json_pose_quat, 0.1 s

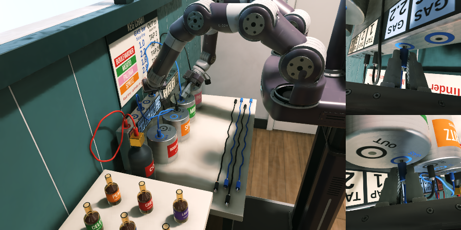R 510 -158 157, 44 60 -67, -81 58 -1, 14. L 616 -35 229, 44 -61 -66, 82 58 1, 14. Base. Camera 170 891 740, 30 -79 -54, -95 -31 -7
{"right": {"position": [0.510, -0.158, 0.157], "rotation": [0.367, -0.419, 0.811, 0.180], "gripper": 0.014}, "left": {"position": [0.616, -0.035, 0.229], "rotation": [0.370, 0.421, 0.807, -0.186], "gripper": 0.014}, "base": [0.000, 0.000, 0.000]}

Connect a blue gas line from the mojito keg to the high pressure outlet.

{"right": {"position": [0.509, -0.157, 0.150], "rotation": [0.360, -0.419, 0.814, 0.181], "gripper": 0.000}, "left": {"position": [0.616, -0.035, 0.222], "rotation": [0.365, 0.422, 0.809, -0.185], "gripper": 0.000}}
